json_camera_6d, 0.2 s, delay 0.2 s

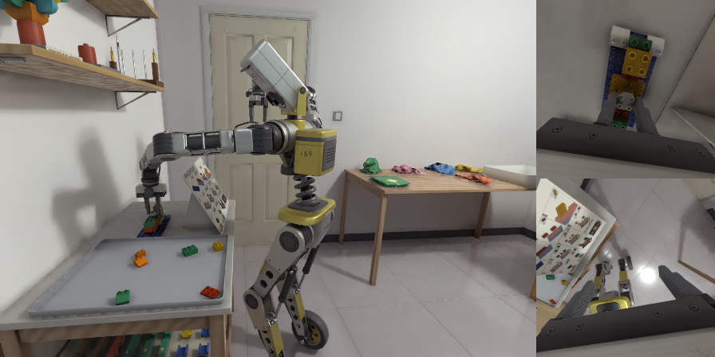R -50 -309 1354, -2 97 25, 54 -20 82, 110. L -500 144 1125, -2 97 26, 99 -2 14, 30. Base. Camera 503, 1 -97 -25
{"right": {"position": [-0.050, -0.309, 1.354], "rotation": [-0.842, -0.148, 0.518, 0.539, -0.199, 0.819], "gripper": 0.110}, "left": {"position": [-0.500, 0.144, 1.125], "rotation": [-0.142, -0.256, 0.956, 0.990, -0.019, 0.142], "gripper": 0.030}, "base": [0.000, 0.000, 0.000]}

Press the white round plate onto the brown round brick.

{"right": {"position": [-0.053, -0.309, 1.354], "rotation": [-0.842, -0.146, 0.519, 0.539, -0.201, 0.818], "gripper": 0.110}, "left": {"position": [-0.501, 0.145, 1.125], "rotation": [-0.142, -0.256, 0.956, 0.990, -0.019, 0.142], "gripper": 0.045}, "base": [0.000, 0.000, 0.000]}
